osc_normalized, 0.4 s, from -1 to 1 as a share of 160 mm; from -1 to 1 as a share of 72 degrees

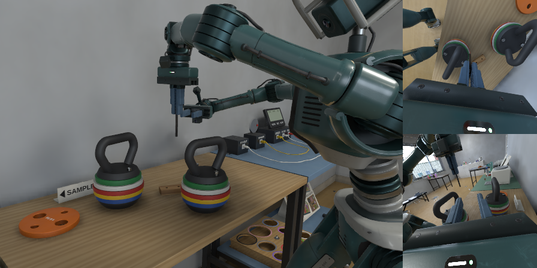R 475 -316 266, 23 97 -1, 97 -23 0, 34. L 469 -78 310, 0 -2 -100, 91 -41 1, 6. Base. Camera 304 751 412, 11 -97 -20, -99 -12 3

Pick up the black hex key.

[0.006, -0.047, -0.010, 0.001, -0.001, -0.007, 0.38, 0.011, -0.080, -0.111, -0.004, 0.004, 0.521, 1.00, 0.000, 0.000, 0.000]
